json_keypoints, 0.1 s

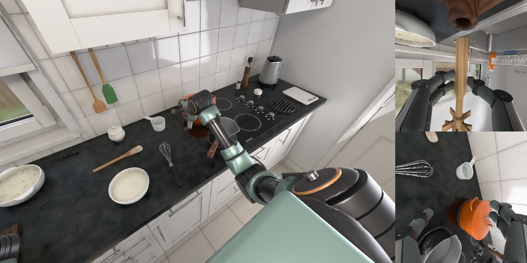R 659 -359 220, 67 -9 -74, 70 -27 66, 105, tips 0 -62 146, 12 61 146, -12 61 146. L 653 450 164, 74 62 -24, -64 77 0, 17, tips 0 17 145, 12 -17 146, -12 -17 146. Base. Head -36 44. Camera 121 -49 712, 58 -42 -69, -59 -81 0
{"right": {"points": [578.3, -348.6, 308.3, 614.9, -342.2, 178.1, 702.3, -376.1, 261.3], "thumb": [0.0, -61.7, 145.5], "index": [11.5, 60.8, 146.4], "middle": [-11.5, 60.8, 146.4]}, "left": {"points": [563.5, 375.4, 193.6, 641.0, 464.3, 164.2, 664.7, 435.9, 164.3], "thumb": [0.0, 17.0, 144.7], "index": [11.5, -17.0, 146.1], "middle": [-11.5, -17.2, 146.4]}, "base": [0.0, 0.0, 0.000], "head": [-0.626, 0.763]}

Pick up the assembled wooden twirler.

{"right": {"points": [578.2, -348.9, 308.4, 614.8, -342.6, 178.2, 702.0, -376.4, 261.3], "thumb": [0.0, -62.4, 145.6], "index": [11.5, 60.2, 146.5], "middle": [-11.5, 60.2, 146.5]}, "left": {"points": [563.3, 375.1, 193.9, 645.5, 458.2, 164.5, 659.7, 441.2, 164.6], "thumb": [0.0, -12.6, 128.9], "index": [11.5, 6.7, 135.5], "middle": [-11.5, 6.8, 135.4]}, "base": [0.9, -1.2, 0.042]}
